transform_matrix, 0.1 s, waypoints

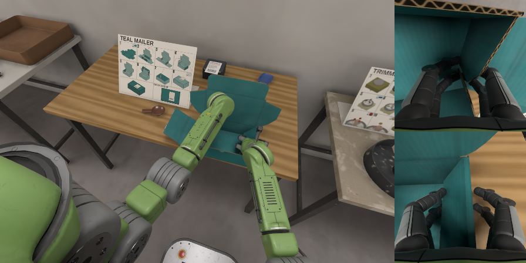R 605 -61 810, 72 3 -70, 3 -100 -1, 51, tips 18 -33 147, 18 34 147, -18 34 146, -18 -39 147. L 576 156 798, 7 26 -96, -5 97 26, 0, tips 18 8 147, 18 -6 145, -18 -6 145, -18 9 147. Base. Camera 96 25 1501, 57 19 -80, 31 -95 0
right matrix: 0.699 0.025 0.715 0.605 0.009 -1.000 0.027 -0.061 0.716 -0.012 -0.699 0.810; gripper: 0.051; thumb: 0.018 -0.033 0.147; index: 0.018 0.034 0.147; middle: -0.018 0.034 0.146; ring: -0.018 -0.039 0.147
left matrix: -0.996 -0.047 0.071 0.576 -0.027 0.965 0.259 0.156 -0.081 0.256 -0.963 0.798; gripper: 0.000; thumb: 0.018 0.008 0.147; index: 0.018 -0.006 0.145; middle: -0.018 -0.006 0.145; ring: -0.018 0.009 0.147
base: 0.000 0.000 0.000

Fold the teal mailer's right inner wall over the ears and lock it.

right matrix: 0.655 0.031 0.755 0.604 0.007 -0.999 0.035 -0.070 0.756 -0.017 -0.655 0.789; gripper: 0.045; thumb: 0.018 -0.034 0.147; index: 0.018 0.028 0.147; middle: -0.018 0.028 0.147
left matrix: -0.997 -0.042 0.059 0.574 -0.026 0.968 0.251 0.156 -0.067 0.248 -0.966 0.787; thumb: 0.018 -0.007 0.140; index: 0.018 0.008 0.139; middle: -0.018 0.008 0.138; ring: -0.018 -0.009 0.138
